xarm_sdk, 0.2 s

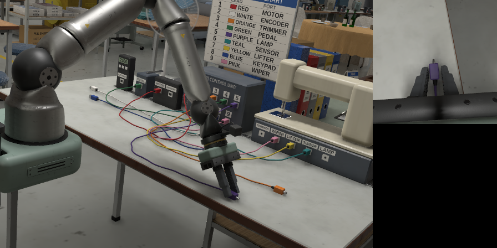R 365 -404 818, -4 -59 -81, -100 6 1, 22. Base. Camera -615 -978 1364, 75 58 -32, 64 -76 14
arm.set_servo_cartesian([365.0, -403.9, 818.3, 179.6, -36.0, -93.0])
arm.set_gripper_position(168)
base.move(0.0, 0.0, 0.0)

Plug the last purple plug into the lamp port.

arm.set_servo_cartesian([365.2, -403.9, 817.6, 179.8, -36.0, -93.0])
base.move(0.0, 0.2, 0.0)
